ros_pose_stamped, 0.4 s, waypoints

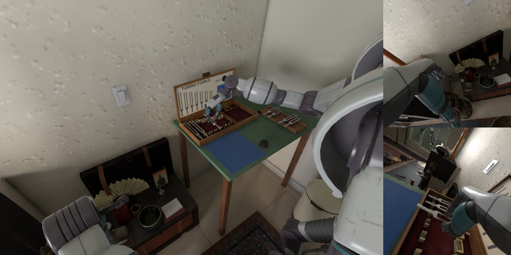R 716 -236 79, 3 15 -99, 40 90 15, 6, tips 22 40 153, 24 76 154, 9 56 79. L 562 543 161, 0 0 -100, -100 0 0, 119, tips 21 13 152, 30 -130 154, 6 -130 154. Base. Camera 146 517 748, 56 -56 -61, -73 -68 -5
right_pose: {position: {x: 0.7164, y: -0.2362, z: 0.0785}, orientation: {x: -0.207, y: -0.975, z: -0.075, w: 0.001}}
right_gripper: {position: 0.0058}
right_thumb: {thumb_x: 0.0215, thumb_y: 0.0397, thumb_z: 0.1529}
right_index: {index_x: 0.0236, index_y: 0.0764, index_z: 0.1543}
right_middle: {middle_x: 0.0090, middle_y: 0.0555, middle_z: 0.0788}
left_pose: {position: {x: 0.5623, y: 0.5432, z: 0.1606}, orientation: {x: 0.707, y: -0.707, z: -0.001, w: 0.000}}
left_gripper: {position: 0.1190}
left_thumb: {thumb_x: 0.0214, thumb_y: 0.0135, thumb_z: 0.1519}
left_index: {index_x: 0.0299, index_y: -0.1296, index_z: 0.1536}
left_middle: {middle_x: 0.0057, middle_y: -0.1301, middle_z: 0.1545}
base: {forward: 0.0000, left: 0.0000, turn_left: 0.000}

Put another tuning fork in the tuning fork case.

right_pose: {position: {x: 0.7404, y: -0.2017, z: 0.0595}, orientation: {x: -0.147, y: -0.986, z: -0.078, w: 0.004}}
right_gripper: {position: 0.0000}
right_thumb: {thumb_x: 0.0238, thumb_y: 0.0548, thumb_z: 0.1488}
right_index: {index_x: 0.0255, index_y: 0.0622, index_z: 0.1500}
right_middle: {middle_x: 0.0090, middle_y: 0.0547, middle_z: 0.0793}
left_pose: {position: {x: 0.5620, y: 0.5430, z: 0.1603}, orientation: {x: 0.707, y: -0.707, z: 0.000, w: 0.001}}
base: {forward: 0.0003, left: 0.0002, turn_left: 0.000}
